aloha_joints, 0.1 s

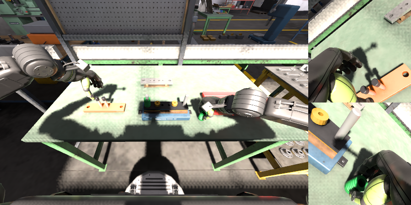R joints 91 74 -92 139 56 -72 65, 392 -237 39, -1 -1 -100, 100 10 -1, 23, tips 16 26 124, 22 65 126, 4 63 125, -12 58 122, -28 61 109. L joints 96 71 -80 121 75 -75 50, 459 268 128, 0 -7 -100, -100 5 0, 66, tips 15 -6 124, 21 -87 126, 4 -87 125, -12 -88 122, -28 -89 109. Torso joints 331. Base. Head 0 48. Camera 100 0 448, 67 0 -74, 0 -100 0
[1.684, 1.238, -1.403, 2.108, 1.308, -1.303, 0.877, 0.68, 0.015, -0.006, 0.124, 0.021, -0.087, 0.126, 0.004, -0.087, 0.125, -0.012, -0.088, 0.122, -0.028, -0.089, 0.109, 1.580, 1.286, -1.599, 2.421, 0.984, -1.257, 1.136, 0.24, 0.016, 0.026, 0.124, 0.022, 0.065, 0.126, 0.004, 0.063, 0.125, -0.012, 0.058, 0.122, -0.028, 0.061, 0.109, 0.331, 0.000, 0.000, 0.000, 0.002, 0.836]

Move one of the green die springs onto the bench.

[1.684, 1.238, -1.403, 2.108, 1.308, -1.303, 0.877, 0.68, 0.015, -0.007, 0.124, 0.021, -0.087, 0.126, 0.004, -0.088, 0.125, -0.012, -0.087, 0.122, -0.027, -0.089, 0.109, 1.566, 1.286, -1.606, 2.421, 0.964, -1.248, 1.142, 0.08, 0.017, 0.042, 0.120, 0.021, 0.054, 0.123, 0.005, 0.058, 0.124, -0.012, 0.059, 0.122, -0.027, 0.061, 0.109, 0.331, 0.000, 0.000, 0.000, 0.001, 0.834]
